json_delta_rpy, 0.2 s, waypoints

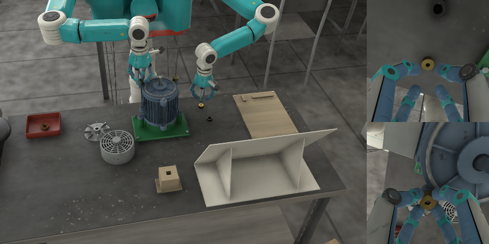R 425 -50 220, 0 -1 -100, 90 -44 0, 19, tips 0 -17 123, 16 0 123, 0 16 124, -16 0 123. L 369 210 61, 0 -1 -100, 92 -39 0, 31, tips 0 22 123, 22 0 123, 0 -23 123, -22 0 123. Base. Camera 1606 -150 1118, -71 16 -69, 19 98 4

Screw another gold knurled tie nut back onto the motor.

{"right": {"position": {"x": -1.0, "y": 0.1, "z": 1.6}, "rotation": {"roll": 0.5, "pitch": 0.2, "yaw": 25.9}, "grip": 0.19, "thumb": {"thumb_x": 0.0, "thumb_y": -3.4, "thumb_z": -0.6}, "index": {"index_x": 3.5, "index_y": 0.0, "index_z": -0.5}, "middle": {"middle_x": 0.0, "middle_y": 3.0, "middle_z": -0.5}, "ring": {"ring_x": -3.4, "ring_y": 0.0, "ring_z": -0.6}}, "left": {"position": {"x": -0.3, "y": -0.1, "z": 0.0}, "thumb": {"thumb_x": 0.0, "thumb_y": 0.1, "thumb_z": 0.1}, "index": {"index_x": -0.2, "index_y": 0.0, "index_z": 0.0}, "middle": {"middle_x": 0.0, "middle_y": -0.5, "middle_z": 0.2}, "ring": {"ring_x": -0.2, "ring_y": 0.0, "ring_z": 0.0}}}
